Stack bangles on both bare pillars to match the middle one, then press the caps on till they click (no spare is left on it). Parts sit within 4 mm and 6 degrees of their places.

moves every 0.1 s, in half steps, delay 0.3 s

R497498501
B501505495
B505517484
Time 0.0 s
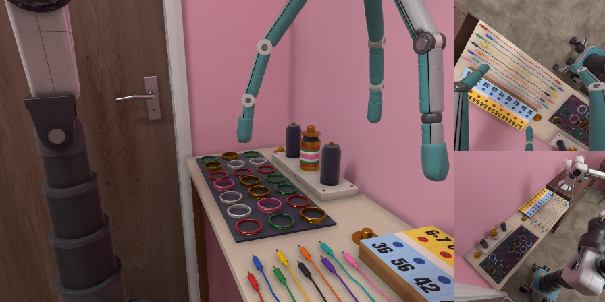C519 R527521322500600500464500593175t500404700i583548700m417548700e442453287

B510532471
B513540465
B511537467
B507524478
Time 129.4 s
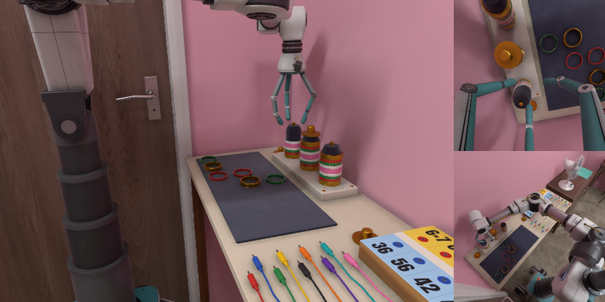C519 R546561499501600500411501546062t500462700i533519699m468518700e516476414

R448586415499492502500
R461608437499492502500
R473618458499492502500e488558470
R481608476500492500500e489550490
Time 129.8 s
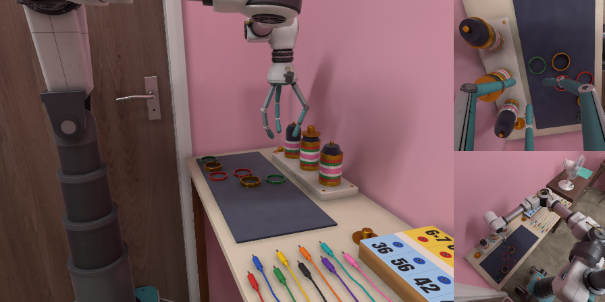C519 R536568481501600500409501542062t500462700i533519699m468518700e517478394

R490588488500492500500
R493556495500494500500
hold
hold
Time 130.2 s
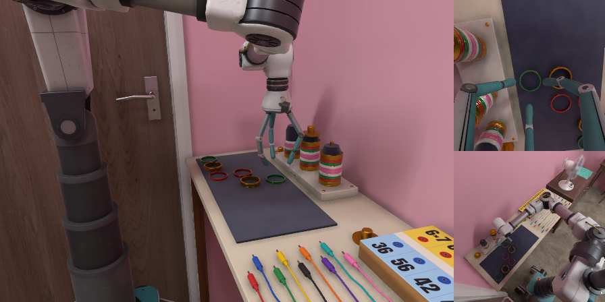C519 R532585474500600500408500538062t500462700i533519699m468518700e515487387

hold
hold
hold
hold
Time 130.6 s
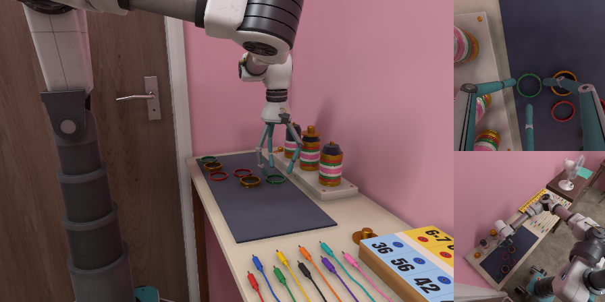C519 R532591473500600500407500536062t500462700i533519699m468518700e514490387

hold
R499496502
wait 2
R497512501
R498526499
R498538499
R498536499
R497526501
hold
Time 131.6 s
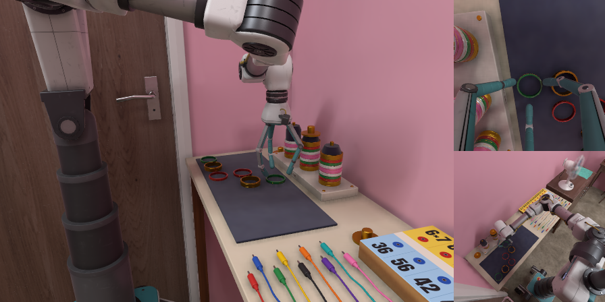C519 R532592473500600500407500536062t500462700i533519699m468518700e514491388

hold
Rt500503500i498499500m503499500
Rt500505500i496498500m504498500
Rt500505500i496498500m504498500
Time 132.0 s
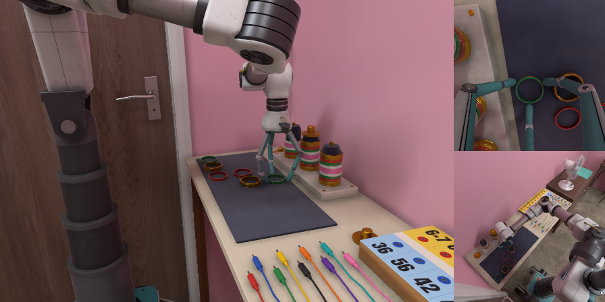C519 R532597473500600500407500536062t500462700i533519699m468518700e514494389

Rt500505500i496498500m505497500
Rt500501500i501500500
Rt500503499i496497499m505497499
Rt500508498i490493498m511494498
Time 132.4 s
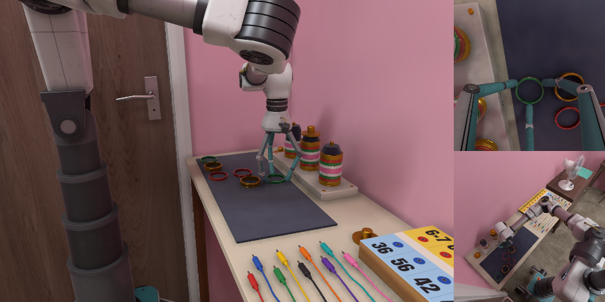C519 R532597473500600500407500536056t500467700i530518699m469518700e514494389

Rt500513497i483490496m516491496
Rt500513497m517490496
hold
hold
R497472501498502499500m516491496
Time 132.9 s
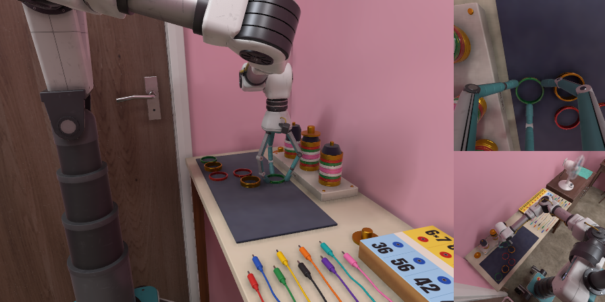C519 R532597473500600500407500536053t500469699i528517699m470517699e514494388

R499442502498504499500
R502404511500506500500
R506380519500508500500
R514370533500508500500e515434516
R523372549498508499500e515432535
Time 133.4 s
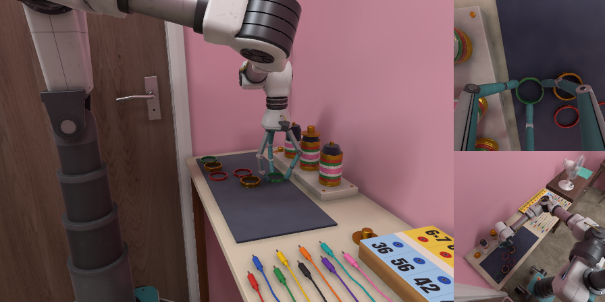C519 R532594473500600500407500537053t500469699i528517699m471517699e514493388

R533388572498508499500
R543406592500508500500
R550426608500508500500
R556440616500508500500
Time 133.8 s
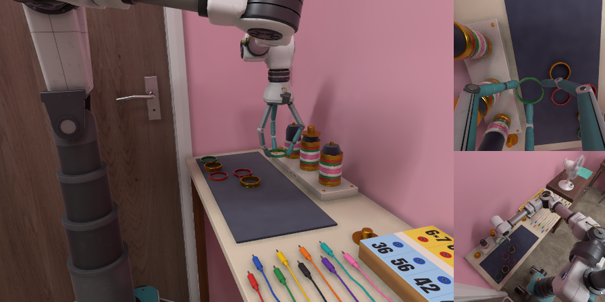C519 R535573478500600500409500542053t500469699i528517699m471517699e517481392

R558452621500508500500
R557464619501508498500
R547484600501508498500
R535502574501508498500
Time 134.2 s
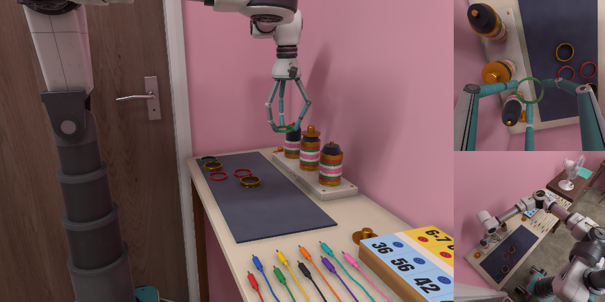C519 R543562495500600499411500546053t500469699i528517699m471517699e516477411

R520510544
R510508521
hold
hold
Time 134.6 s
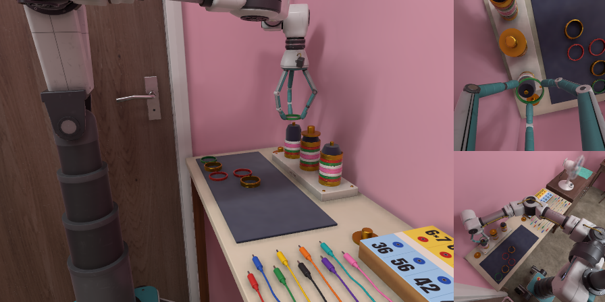C519 R551559509499600499413500549053t500469699i528517699m471517699e513477426

hold
hold
R496518499e498506506
R497540497e497516509
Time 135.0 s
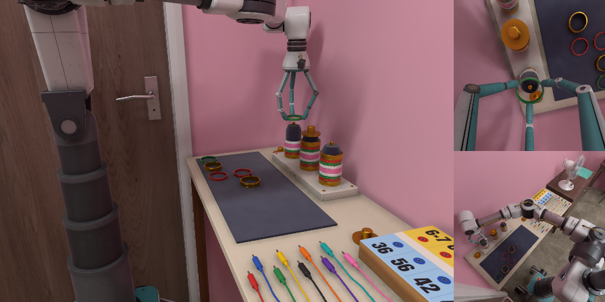C519 R552560512500600500413500550053t500469699i528517699m471517699e511477429

R497562497
R498572499
R497572501
R497564501t500508498i488493497m513493497
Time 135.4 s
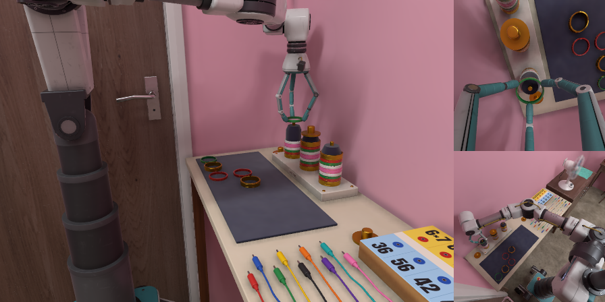C519 R552563511500600500413500550053t500469699i528517699m471517699e511478429

R497544501t500503499i496498499m504498499
Rt500499500i501500500m499500500
Rt500499500i501501500m499501500
Rt500498500i501501500m499501500
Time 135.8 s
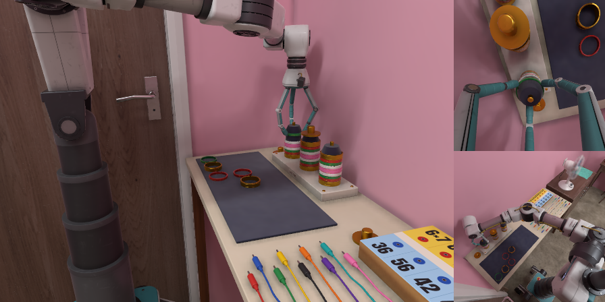C519 R552574511500600500413500550053t500469699i529517699m471517699e510484431

Rt500498500i502501500m498501500
Rt500495500i503502500m496502500
Ri503501500m497501500
Rm499500500
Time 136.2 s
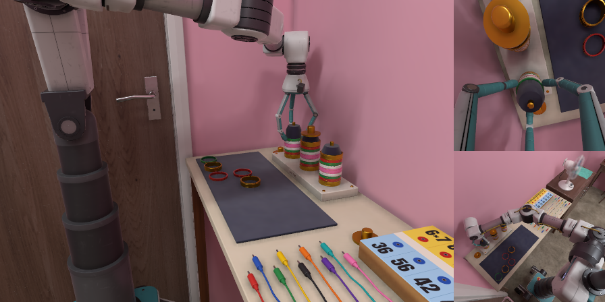C519 R552577511500600500413500550057t500467699i530518699m469519699e509486432

Rt500498501
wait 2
R497470501
R492444499
R472426488
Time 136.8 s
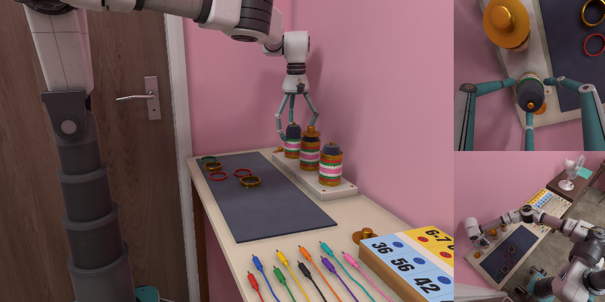C519 R552577511500600500413500550066t500460700i533520699m466520699e509486432

R448430475500498500500t500501500e527460437
R420466456t500505499i494496499m506496499e529476419
R400504447500496500500t500502500i499499500m501499500
R388540440
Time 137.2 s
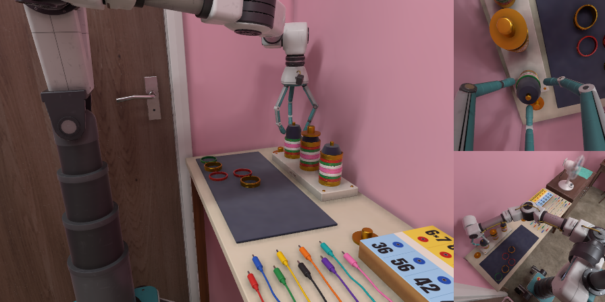C519 R550570510500600500413500550066t500460700i534520699m466520699e511483429

R384554439
R382562438499498502500
R384562439499496502500e502534437
R387568442
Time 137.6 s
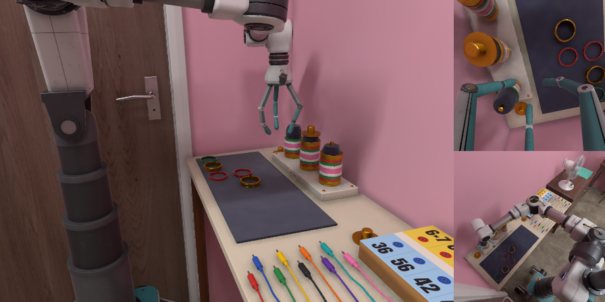C519 R536570502501600500413501549061t500463700i532518699m468518699e515481415

R394570447499496502500
R414570456
R439562469499496502500
R464542483
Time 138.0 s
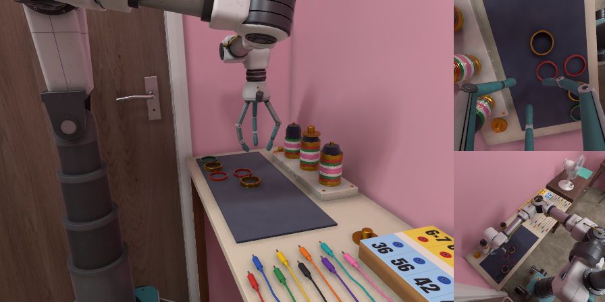C519 R518581492501600500412501547062t500463700i532518699m467519699e515486404

hold
hold
hold
hold
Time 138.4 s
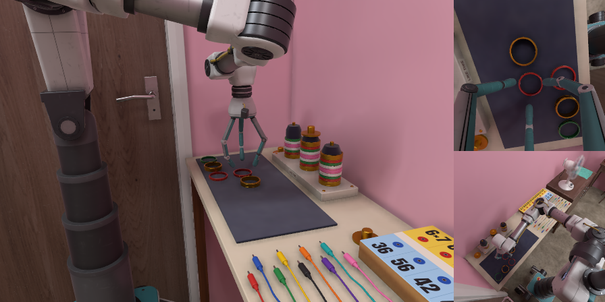C519 R508590487500600500411500546062t500463700i532518699m467519699e514493399

hold
R499514502
R499528502
R497538501
R499536502
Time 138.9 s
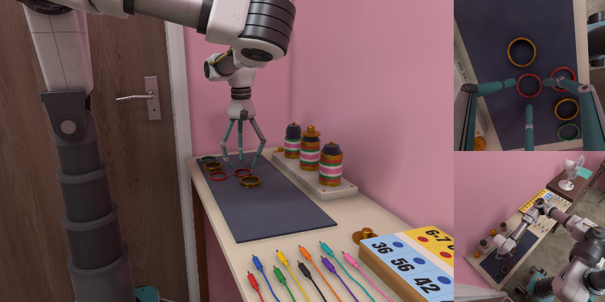C519 R508591487500600500411500545062t500463700i532518699m467519699e514494399

R497524501
hold
R497504501
Rt500503500i498499500m502499500
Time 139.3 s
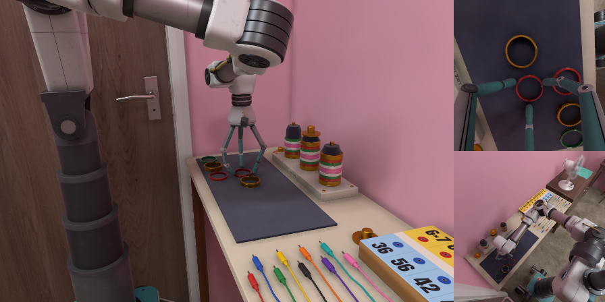C519 R508596487500600500411500545062t500463700i532518699m467519699e513496400

Rt500505500i496498500m504498500
Rt500505500
Rt500506500i496498500m504497500
Ri497498500m504497500
Rt500503499i498499500m502498500
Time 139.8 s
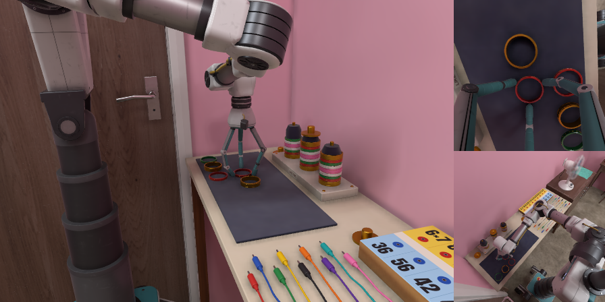C519 R508597487500600500411500545059t500464700i530518699m468518699e513497400

Rt500507498i492495498m508495498
Rt500512497i486491496m515492496
Rt500513497i484490496m517491496
R498500499
hold
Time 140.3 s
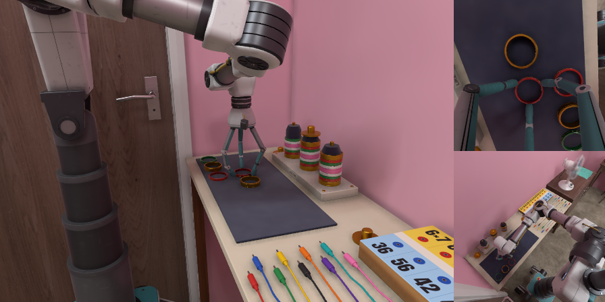C519 R508597487500600500411500545054t500467699i528517699m470517699e513497400

hold
R499472502498502499500
R505442504
R519408513e516444504
R534390523500502500500
R559388536
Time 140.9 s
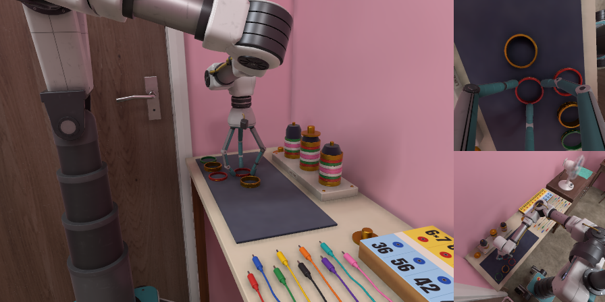C519 R508596487500600500411500546053t500468699i528516699m471517699e513497400

R578396548500504500500
R595410556
R603422563i483491496
R606428564500502500500
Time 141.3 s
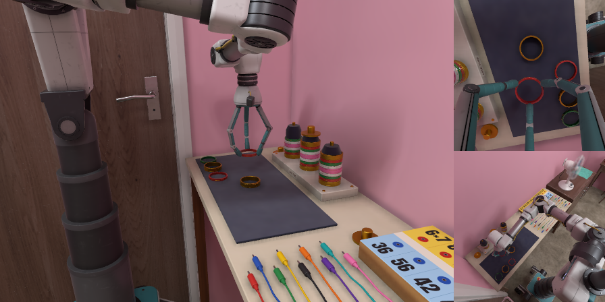C519 R515580491500600500412500547053t500468699i528516699m471517699e515488401

R608432565501502498500
R610434566501504498500e488464587
R607444562e481468593
R593464555
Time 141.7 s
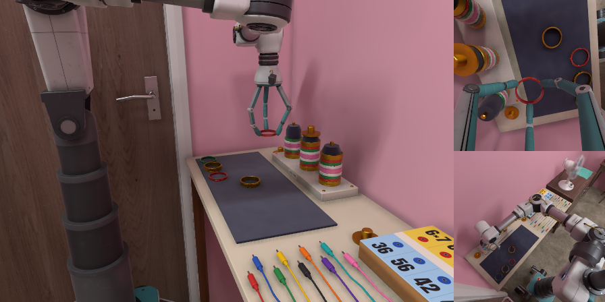C519 R531567500499600500412500548052t500468699i528517699m471517699e516481410

R570488540501502498500
R542500524
hold
hold
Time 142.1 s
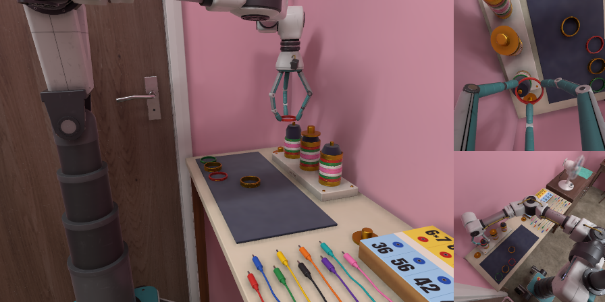C519 R548560510499600500413500549052t500468699i528517699m471517699e513476424

hold
hold
R496518501
R496536499
R496556499t500511498m517492496
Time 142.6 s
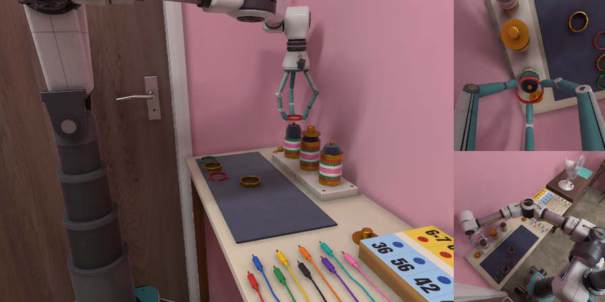C519 R552560512500600500413500550052t500468699i528517699m471517699e511477429

R496564499
R496562499
R496556501t500508498i487493497m512493497
R497538501t500503499i496498499m504498499
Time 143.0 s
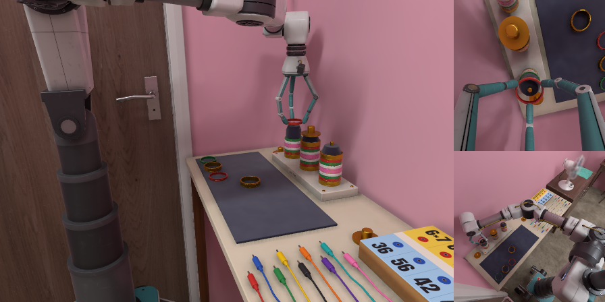C519 R552565511500600500413500550052t500468699i528517699m471517699e511479429

Rt500499500i501500500m499500500
Rt500499500i501501500m499501500
Rt500498500i501501500m499501500
Rt500498500i502501500m498501500
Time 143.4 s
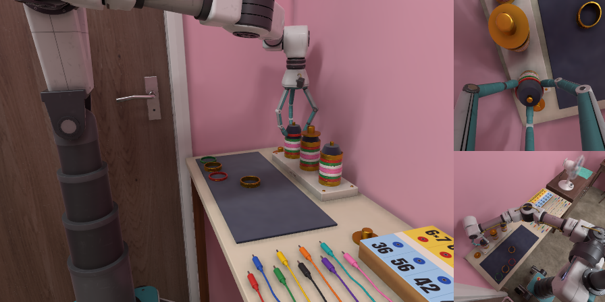C519 R552574511500600500413500550053t500468699i528517699m471518699e510485431

Rt500496500i504502500m497502500
Rt500496500m497501500
hold
hold
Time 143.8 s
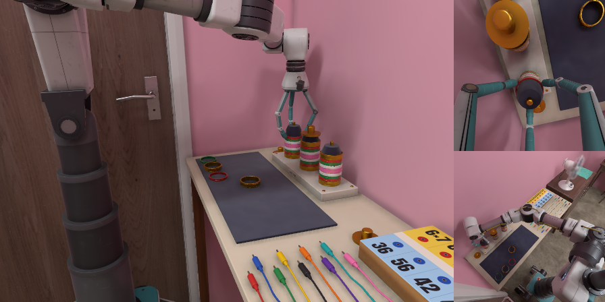C519 R552575511500600500413500550058t500465699i530518699m469519699e509485431

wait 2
R497472501
R494446498t500501500i499499500m501499500e510468491
R481422482t500504500i495497500m505497500e523450466
R462420463t500501500i499499500m501499500e530452436
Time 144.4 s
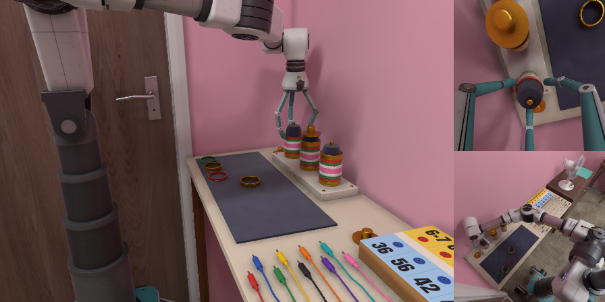C519 R552575511500600500413500550065t500461699i533520699m466520699e509485431

R442450438
R427490420
R416528410
R413548407
